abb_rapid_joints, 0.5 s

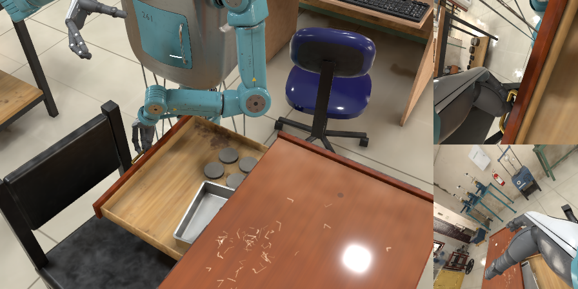R joints 89 16 -60 124 -142 74 -27, 455 118 539, 12 98 -14, 93 -16 -33, 96, tips 15 -12 123, 21 106 124, 4 106 125. L joints 17 18 -51 109 25 -73 -64, 344 36 11, 41 16 -90, 28 91 30, 0, tips 18 -30 124, 20 -44 123, 4 -45 122. Torso joints 266. Camera 1043 832 1110, -56 -40 -72, -56 83 -3
T_ROB_R: MoveAbsJ [88.6,16.2,-59.9,123.8,-142.1,74.3,-26.7], vmax, fine, tool0;
T_ROB_R: g_MoveTo 96.0;
T_ROB_R: Set_thumb [15.0,-12.0,123.1];
T_ROB_R: Set_index [21.2,105.6,124.3];
T_ROB_R: Set_middle [4.0,106.3,125.3];
T_ROB_L: MoveAbsJ [16.6,18.0,-50.5,108.8,24.6,-73.4,-63.7], vmax, fine, tool0;
T_ROB_L: g_MoveTo 0.0;
T_ROB_L: Set_thumb [17.8,-30.2,124.1];
T_ROB_L: Set_index [20.2,-44.2,123.4];
T_ROB_L: Set_middle [4.3,-44.9,122.2];
Set_torso [265.8];

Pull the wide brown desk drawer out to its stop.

T_ROB_L: MoveAbsJ [17.5,18.5,-50.0,112.4,25.6,-77.0,-62.6], vmax, fine, tool0;
T_ROB_L: g_MoveTo 4.1;
T_ROB_L: Set_thumb [17.4,-27.0,124.2];
T_ROB_L: Set_index [19.8,-47.2,124.6];
T_ROB_L: Set_middle [4.2,-47.2,122.9];
